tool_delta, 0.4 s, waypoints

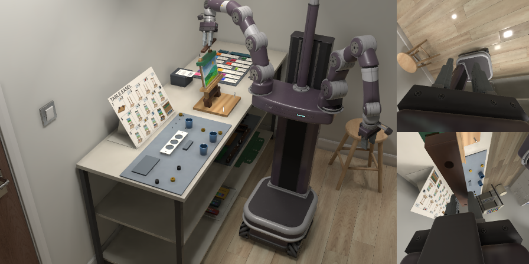R 52 933 2285, -9 83 -54, 90 -17 -40, 23. L 802 1163 1637, 20 96 18, -81 27 -52, 40. Base. Camera 2112, 0 56 83, 100 0 0

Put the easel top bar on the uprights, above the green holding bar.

R490477513501502501477 L501500500500500500500 B500500501
